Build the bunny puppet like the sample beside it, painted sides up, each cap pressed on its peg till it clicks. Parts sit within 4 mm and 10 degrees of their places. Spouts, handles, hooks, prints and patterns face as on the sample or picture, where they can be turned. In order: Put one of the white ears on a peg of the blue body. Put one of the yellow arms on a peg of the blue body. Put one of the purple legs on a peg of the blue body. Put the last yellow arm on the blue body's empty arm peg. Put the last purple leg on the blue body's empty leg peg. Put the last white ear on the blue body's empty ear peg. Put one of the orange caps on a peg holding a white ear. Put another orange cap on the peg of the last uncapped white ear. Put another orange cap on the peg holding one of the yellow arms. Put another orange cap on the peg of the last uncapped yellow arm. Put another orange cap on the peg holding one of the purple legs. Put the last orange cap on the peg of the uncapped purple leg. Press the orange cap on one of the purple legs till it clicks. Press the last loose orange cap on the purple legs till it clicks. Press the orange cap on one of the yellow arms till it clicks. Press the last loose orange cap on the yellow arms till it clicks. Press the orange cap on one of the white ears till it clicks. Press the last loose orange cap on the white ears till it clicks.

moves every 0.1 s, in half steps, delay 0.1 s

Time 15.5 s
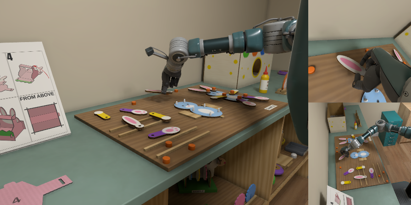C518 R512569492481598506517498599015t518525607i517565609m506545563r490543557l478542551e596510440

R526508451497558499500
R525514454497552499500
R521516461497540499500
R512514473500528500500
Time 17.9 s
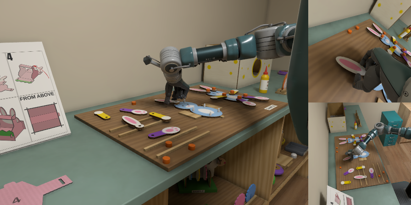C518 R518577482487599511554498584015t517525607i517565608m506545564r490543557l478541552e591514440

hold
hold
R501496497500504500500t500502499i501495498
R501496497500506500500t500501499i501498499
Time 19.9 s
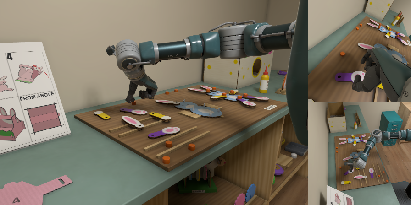C518 R480569458477594526572499569022t517521606i517572608m506543574r490540565l479539559e554513429

R404524433509516510500r500500501
R412530438509514510500
R433530451508510506500
R456524468506506504500
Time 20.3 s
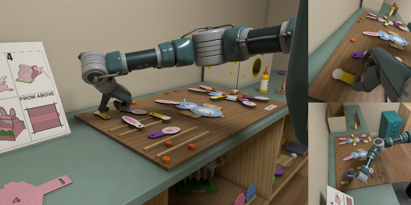C518 R461575446475591534579499561022t517521606i517572608m506543574r490540566l479539560e534517413

R480512485
hold
hold
R501498497
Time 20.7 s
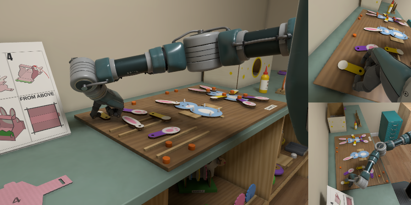C518 R459576444474590535580499560022t517521606i517572608m506543574r490540566l479539560e531519410

hold
R499504498
R500512500501500502500
R500516500
R502514499
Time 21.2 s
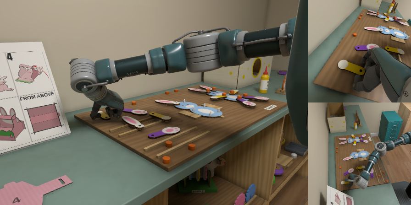C518 R459578444474590535580500560022t517521606i517572608m506543574r490540566l479539560e531520409

hold
R501502497
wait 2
Rt500503500i500497500
Rt501508500i501492500
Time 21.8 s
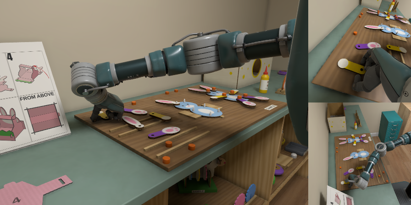C518 R459580444474590535580500560022t517521606i517572608m506543574r490540566l479539560e531520409

Rt501512500i501488500
Ri501490500
Rt500505500i500498500
Rt500496499i501497498
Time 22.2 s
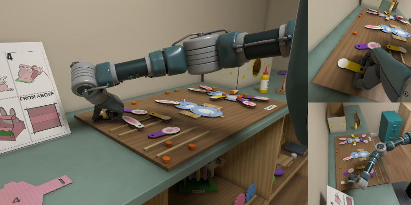C518 R459579444473590535580500560010t517529607i517565609m506543574r490540566l479539560e531520409

Rt499499497i501495496m500500497r500500498l500500498
Rt500501497i502493496r500500497l501500497
Rt500504498i501495498m500500497
Rt501506498i501493498m500500497r500500497l501501497
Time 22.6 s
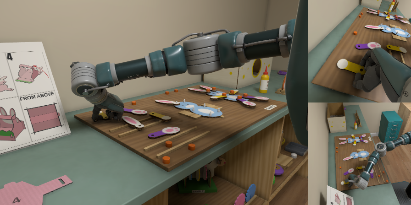C518 R459580444474590535580500560011t517527606i518563607m506543571r490540564l479539557e531520409

Rm500500497r500500497
Rm500500497l500500498
Rm500500497r500500497l500500498
hold
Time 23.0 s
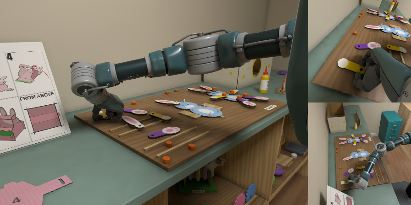C518 R459580444474590535580500560010t518528606i518564608m506543568r491540560l479539555e531520409

Rm500500497r500501497l500501498
hold
R502498499
Rm500501498r499501499l500501499
hold
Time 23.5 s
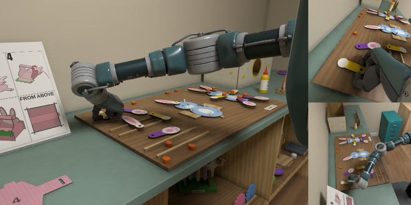C518 R459579445474590535580500560010t518529606i518564608m506544563r490541557l478541552e531520409

hold
R510484499500496500500t499504498m500501499r500501499l500501499
R522468501500490500500
R546458510500480500500
